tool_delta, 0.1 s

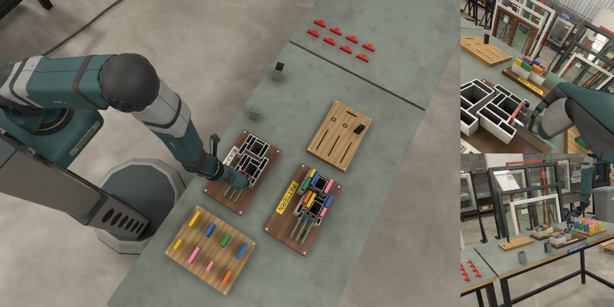R 45 1007 266, 13 97 20, 85 -1 -53, 3, tips 16 34 124, 16 58 125, 7 45 63. Base. Camera 1960, 2 94 33, 100 -2 0

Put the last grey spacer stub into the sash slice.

R504500503500500500497t501513496i503486495m500500500 B500500500
